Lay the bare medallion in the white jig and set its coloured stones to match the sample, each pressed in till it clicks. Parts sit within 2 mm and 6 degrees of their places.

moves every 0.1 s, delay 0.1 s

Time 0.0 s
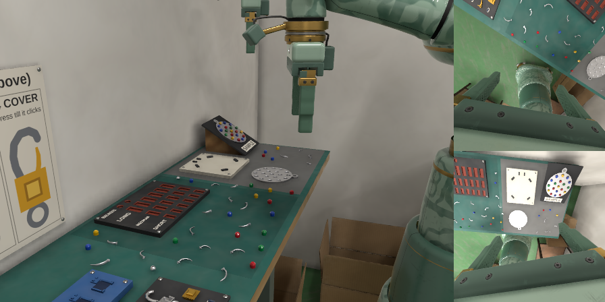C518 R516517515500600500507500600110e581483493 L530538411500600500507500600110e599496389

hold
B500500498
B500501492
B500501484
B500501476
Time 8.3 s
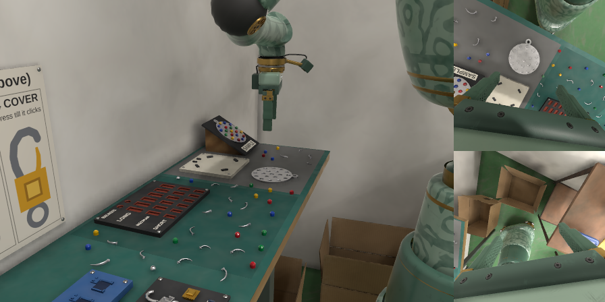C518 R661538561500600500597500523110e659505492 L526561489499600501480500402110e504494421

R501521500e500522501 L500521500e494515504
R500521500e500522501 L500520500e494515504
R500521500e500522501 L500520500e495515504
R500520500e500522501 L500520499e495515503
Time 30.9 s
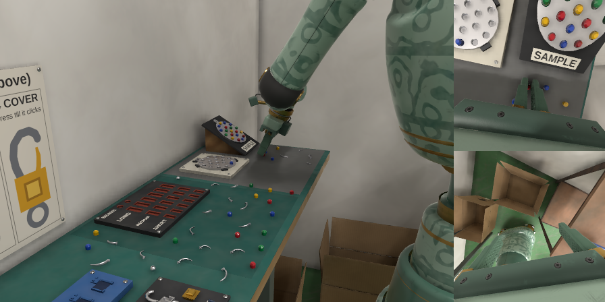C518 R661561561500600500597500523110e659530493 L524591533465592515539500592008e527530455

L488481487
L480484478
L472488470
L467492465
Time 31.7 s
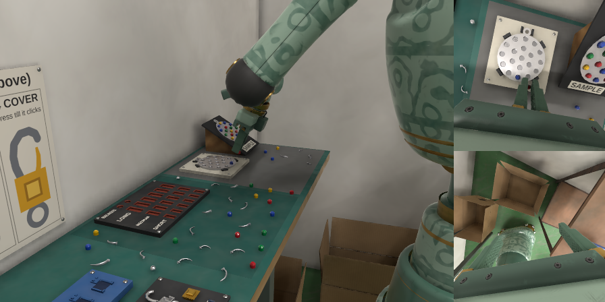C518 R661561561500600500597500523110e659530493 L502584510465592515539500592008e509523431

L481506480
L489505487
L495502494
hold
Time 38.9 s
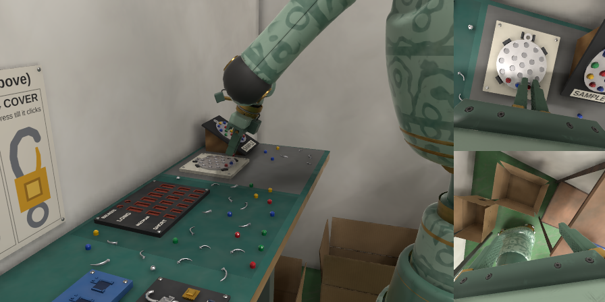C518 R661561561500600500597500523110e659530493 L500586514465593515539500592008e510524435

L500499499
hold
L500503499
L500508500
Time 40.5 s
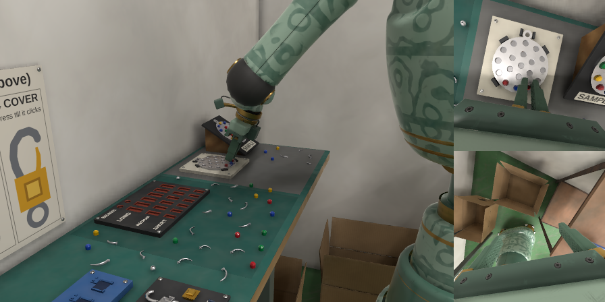C518 R662561561500600500597500523110e659530493 L500590514465592515539500592008e511525435

L500501499500500500505
hold
hold
L501497500
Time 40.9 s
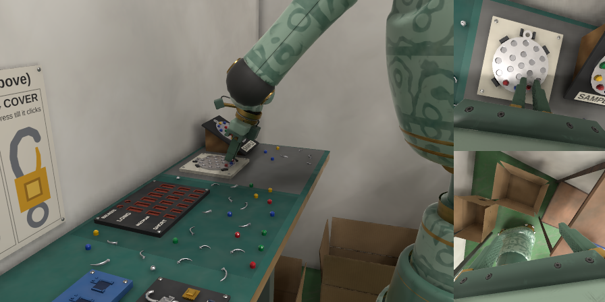C518 R662561561500600500597500523110e659530493 L500590514465592515539500592013e511525435

L500491500
L503486494500499500500
L508486482500498500500
L514489470500497500500
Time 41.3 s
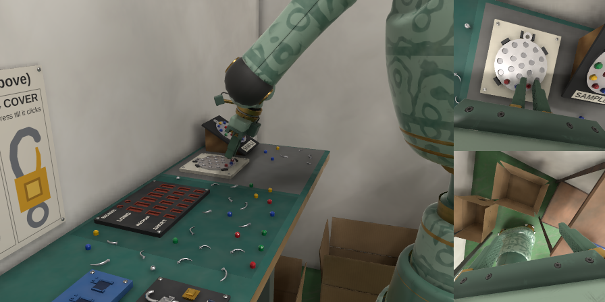C518 R661561561500600500597500523110e659530493 L501586512465593515538500593013e510524432

L519492462500496500500e494494471
L522495457500495500500e494493469
L522498455499495500500
L522500454499495500500
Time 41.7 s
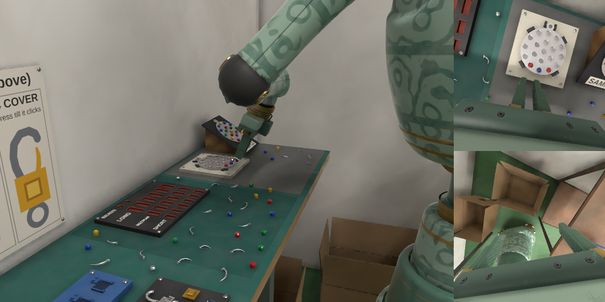C518 R661561561500600500597500523110e659530493 L509583496464592513532499595013e507521418

L523500454500495500500
L521503457500496500500
L519509461499496500500
L516513469499495500500
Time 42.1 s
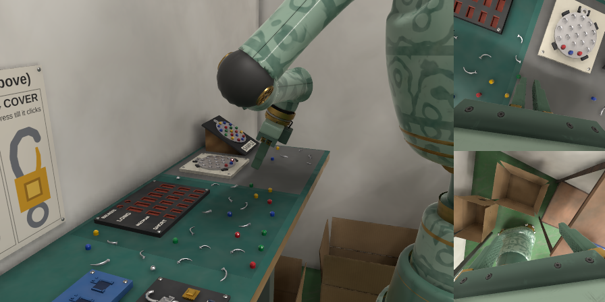C518 R661561561500600500597500523110e659530493 L518584477463592511527499596013e509519406

L512513478
L507509486500498500500e502499494
hold
hold
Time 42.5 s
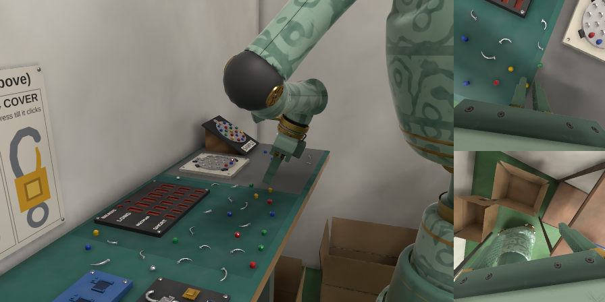C518 R662561561500600500597500523110e659530493 L523589469463592509522499598013e510519402

L500500500
hold
L500503500500500500504
L500507500
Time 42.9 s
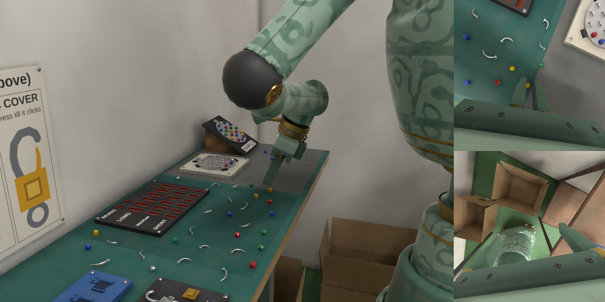C518 R661561561500600500597500523110e659530493 L523590469463592509522500598017e510519402

L500509500
L500509500
L500507500
L500503500
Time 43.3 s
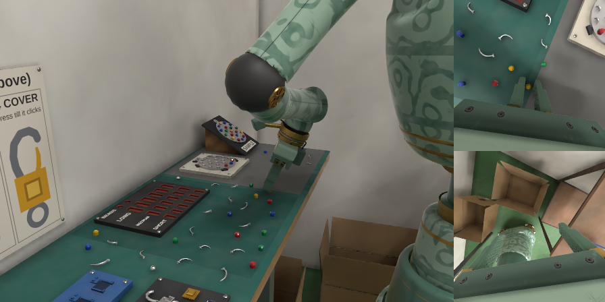C518 R661561561500600500597500523110e659530493 L523594469463592509522500598017e511521403

hold
hold
L500499500500500500483
hold
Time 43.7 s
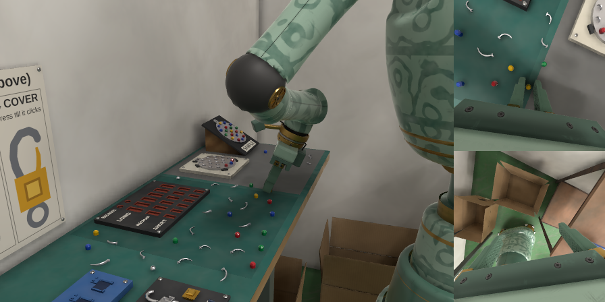C518 R661561561500600500597500523110e659530493 L523594469463592509522500598009e511520403

hold
hold
L500496499
L500489499
L497484504
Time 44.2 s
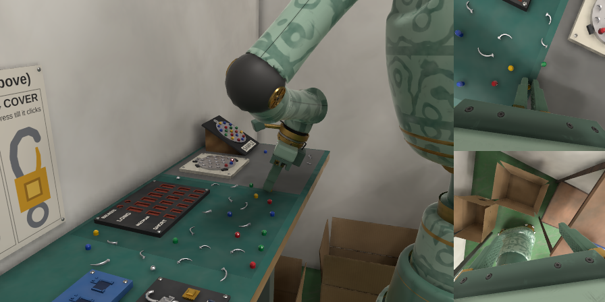C518 R661561561500600500597500523110e659530493 L522592469463592509522500598008e511520402

L490483511500501500500
L482484519500503500500
L475486525500504500500e485491517
L471490530500504500500
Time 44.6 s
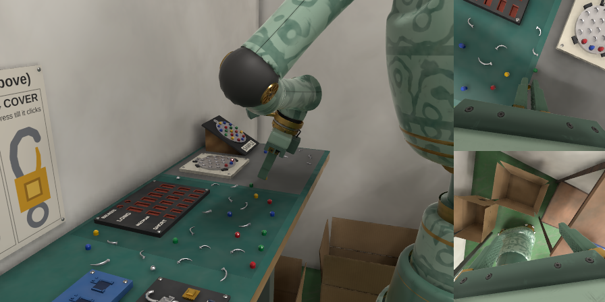C518 R661561561500600500597500523110e659530493 L517585475463592510525499597008e506517406

L469495532500505500500
L469499532500505500500
L469500532500505500500
L471502531501504500500
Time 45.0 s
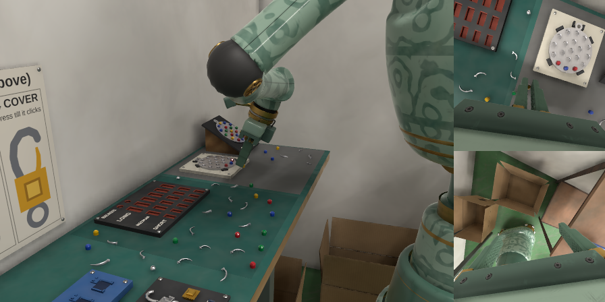C518 R661561561500600500597500523110e659530493 L504584488464593512531500595008e503516415

L473504528501504500500
L478506523501504500500
L484505517500504500500
L490504510
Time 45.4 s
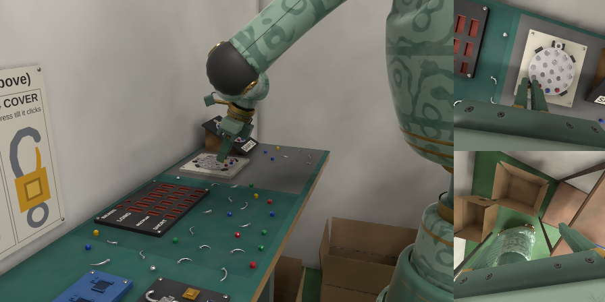C518 R661561561500600500597500523110e659530493 L493586500465593514537500593008e503517423

L496502504
hold
hold
hold
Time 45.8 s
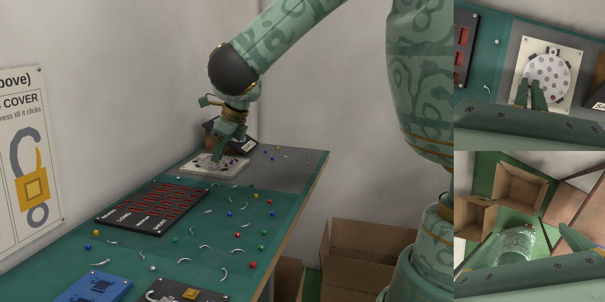C518 R661561561500600500597500523110e659530493 L491586502465593514538500592008e503518424

hold
L500505500
L500510500
L500510500
L500508500
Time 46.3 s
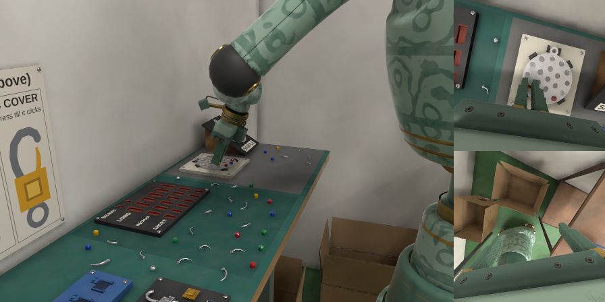C518 R661561561500600500597500523110e659530493 L491589502465593514538500592008e504519424

L499510500
L499512500
L499507499500500500500
L500502499
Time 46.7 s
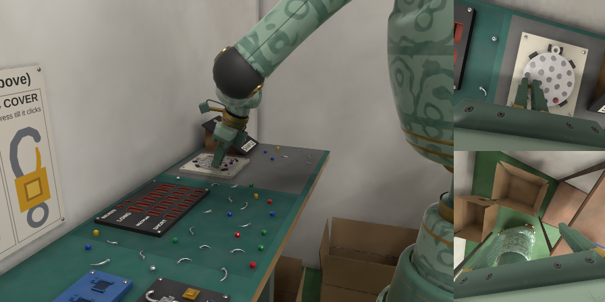C518 R662561560500600500597500523110e659530493 L491590502464592515538500592008e505519424

L500501499
hold
hold
hold
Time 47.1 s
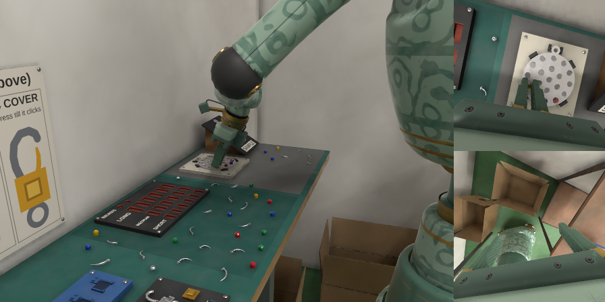C518 R662561561500600500597500523110e659530493 L491590502465592515538500592008e505519424

L500501499500500500510
L500501499500500500505
hold
hold
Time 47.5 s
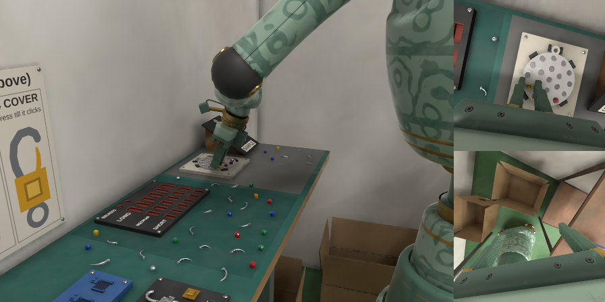C518 R662561561500600500597500523110e659530493 L491590502465592515538500592018e505519424

hold
hold
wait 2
L500500500
L500494500
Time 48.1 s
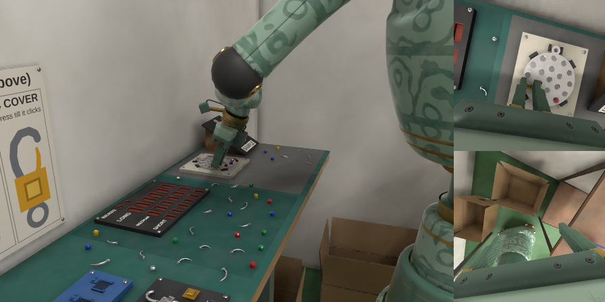C518 R662561561500600500597500523110e659530493 L491590502465592515538500592013e505519424

L502488501
L510486506
L520488512
L529490517e510510516
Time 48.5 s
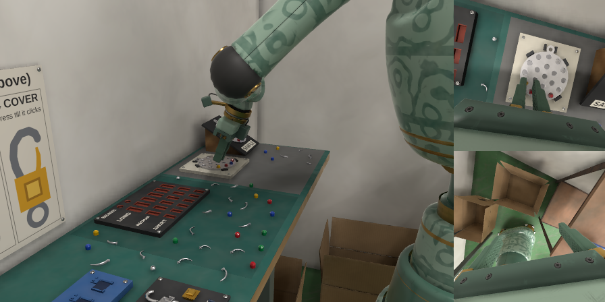C518 R661561561500600500597500523110e659530493 L495585504465592515538500592013e505520426

L535493521e514513521
L538496523
L539498523
L539500523
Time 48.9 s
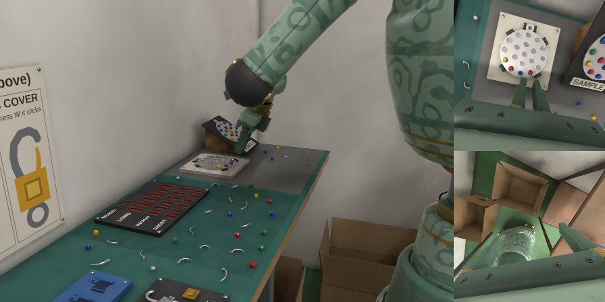C518 R661561561500600500597500523110e659530493 L511583514465592515538500592013e513526435

L538502523
L535506521
L530510518
L522511513
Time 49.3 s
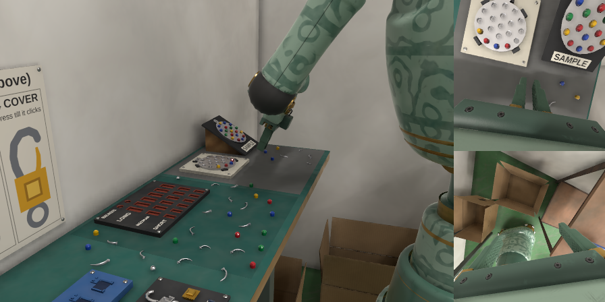C518 R661561561500600500597500523110e659530493 L526586523465592514538500592013e525532445

L515510508
L508506504
hold
hold
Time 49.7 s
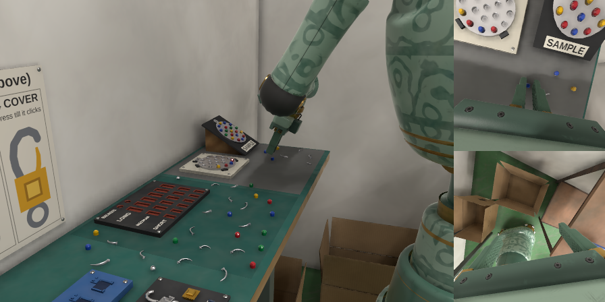C518 R661561561500600500597500523110e659530493 L530589525465592515538500592013e528533448

hold
L500504499500500500504
L500509499
L500510500e498498502
L500508500
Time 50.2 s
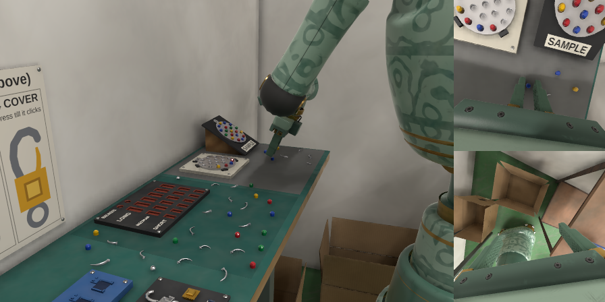C518 R661561561500600500597500523110e659530493 L530592525465592514538500592017e528533449

L500505500
hold
hold
hold
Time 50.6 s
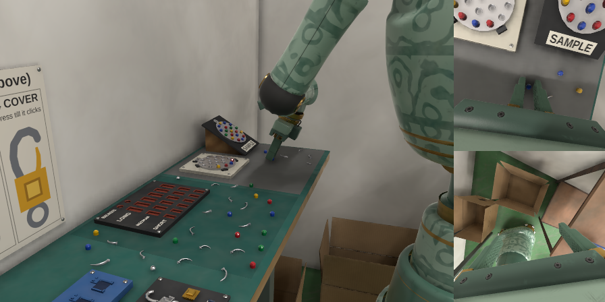C518 R661561561500600500597500523110e659530493 L530594525465592515538500592017e528533449

L500499500500500500483
hold
hold
hold
L500496499
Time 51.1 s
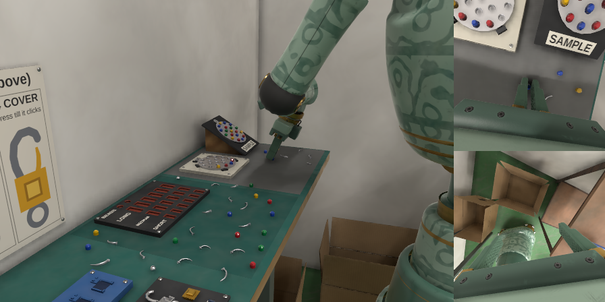C518 R661561561500600500597500523110e659530493 L530593525465592515538500592008e528532449

L500489499
L494484497
L485482494
L474483489
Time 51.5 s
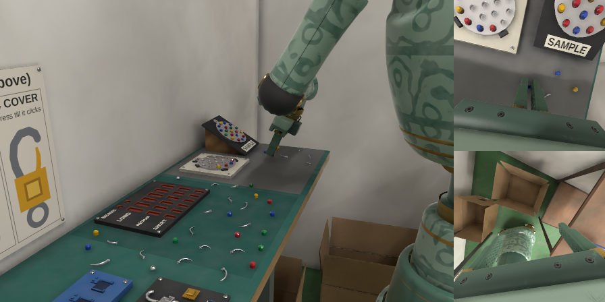C518 R662561561500600500597500523110e659530493 L528588525465592515538500592008e525532447

L464487484
L459492482e471486480
L457496482
L458501482
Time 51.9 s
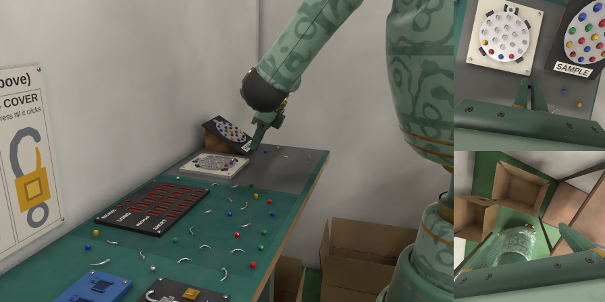C518 R661561561500600500597500523110e659530493 L513584518465592515538500592008e514526438

L461505483
L468506486
L476505490
L485504493
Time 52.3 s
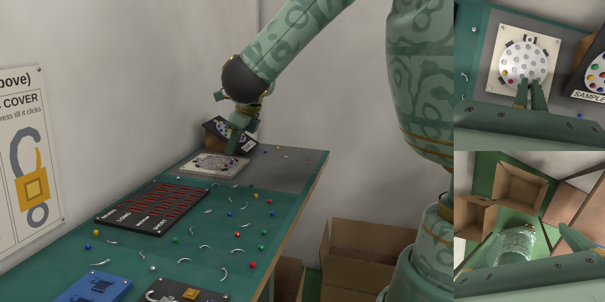C518 R661561561500600500597500523110e659530493 L497586512465592515538500592008e508522432

L494502497
hold
hold
hold
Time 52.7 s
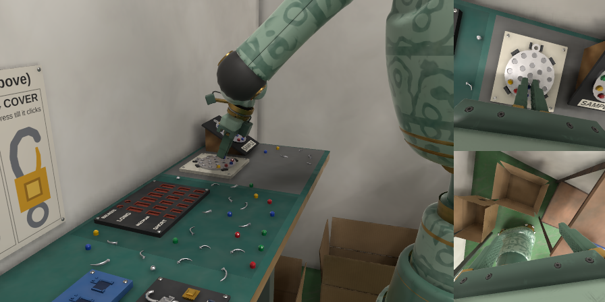C518 R661561561500600500597500523110e659530493 L495587510465592515538500592008e507521432

hold
L500505500
L500510500
L500510500
L500509500
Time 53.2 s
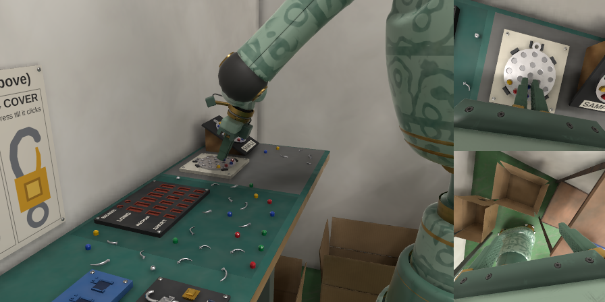C518 R661561561500600500597500523110e659530493 L494589511465592515538500592008e508522432

L499510500
L498512500
L499507500
L500503499
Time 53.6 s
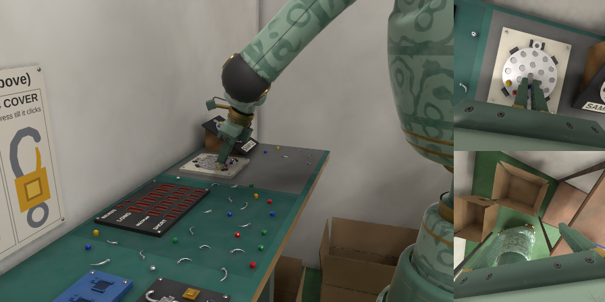C518 R662561560500600500597500523110e659530493 L494590511464592515538500592008e509523432

L500501499
hold
hold
hold
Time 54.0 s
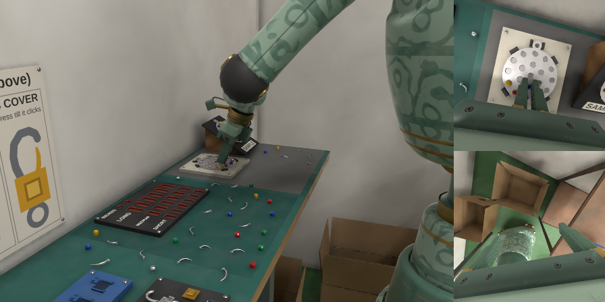C518 R662561561500600500597500523110e659530493 L494590511464592515538500592008e508523432

L500501499500501499510
L500501499500501500505
L500501499500500500500
hold
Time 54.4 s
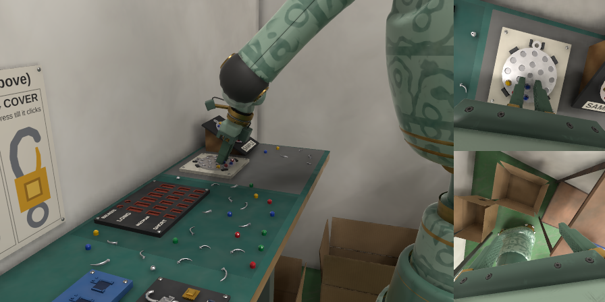C518 R662561561500600500597500523110e659530493 L494590511465592515539500592013e508522432

L501500500
L501495500
L501488498
L504485487
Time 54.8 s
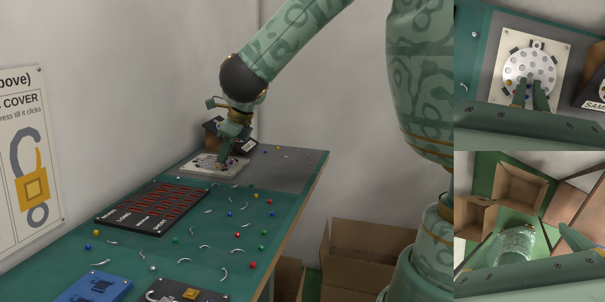C518 R661561561500600500597500523110e659530493 L495588510465592515539499592013e508522431

L509486475
L515490463e488486470
L518493454
L519497451
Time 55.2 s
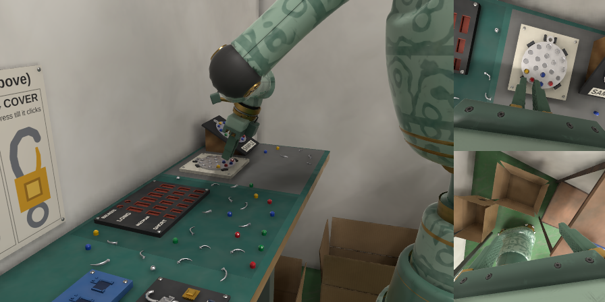C518 R661561561500600500597500523110e659530493 L500584496465592516539499592013e503516418

L519499451
L519500450
L519501451
L517506455
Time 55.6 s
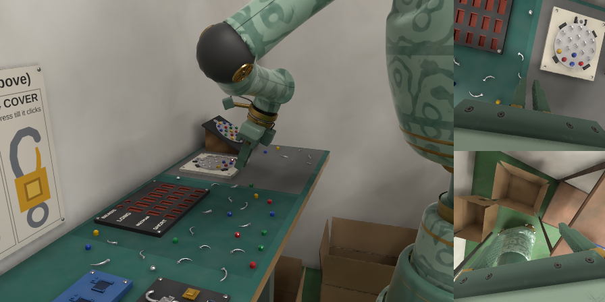C518 R661561561500600500597500523110e659530493 L508584475465592516539499592013e499507404

L515511461e499488483
L511513471e501494488
L508512480e503499492
L504507489
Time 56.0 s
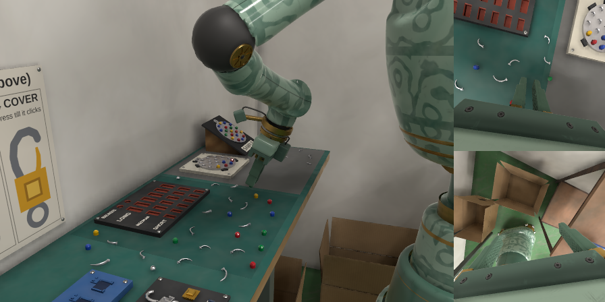C518 R661561561500600500597500523110e659530493 L513589462465592515539499592013e500504398

hold
hold
hold
hold
L500505500500500500504
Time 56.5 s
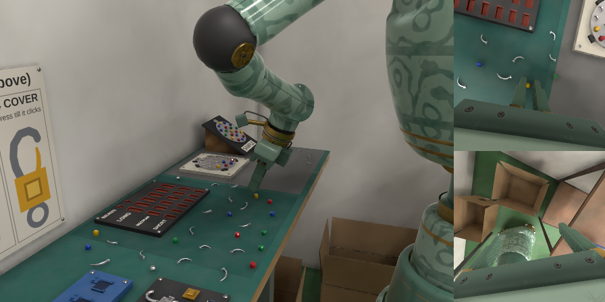C518 R661561561500600500597500523110e659530493 L514589461465592515539500592013e500504398

L500509501
L501510501
L500508500
hold
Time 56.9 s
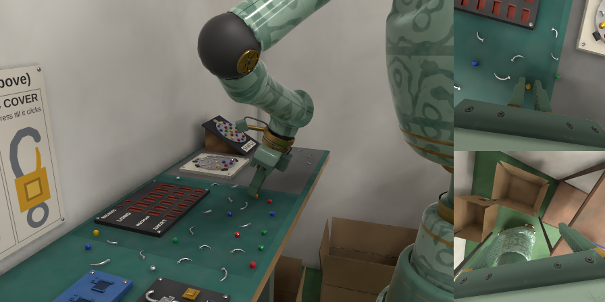C518 R661561561500600500597500523110e659530493 L514593461465592515539500592017e502507398

L500501499
hold
L500500500
L500500500500500500483
hold
